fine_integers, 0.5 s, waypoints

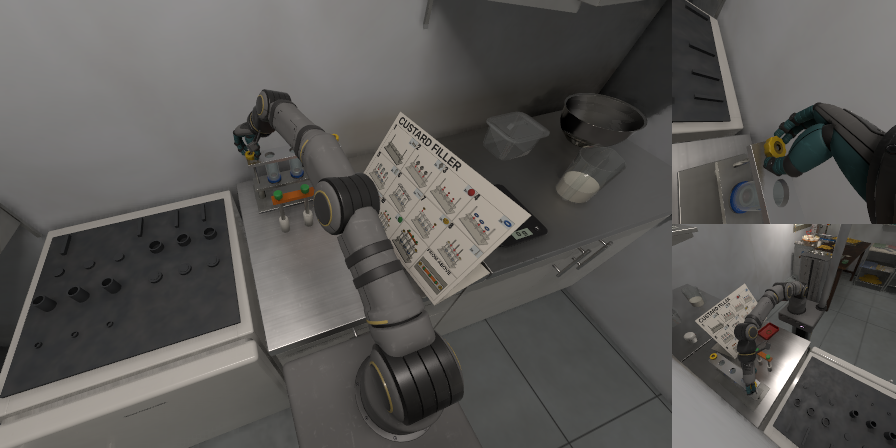R 709 143 183, 13 2 -99, 79 60 12, 29, tips 13 15 104, 20 56 106, 5 58 105. Base. Head -19 52. Camera 12 134 690, 59 -21 -78, -33 -94 0
70926,14262,18349,13508,27190,1197,2920,1264,1537,10418,2015,5639,10593,526,5795,10533,0,0,0,-3383,8992

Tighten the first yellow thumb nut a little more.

70881,14239,18324,21329,21999,1589,1035,1464,2999,10180,1872,5119,10368,495,4980,10276,26,-7,-6,-3383,8990
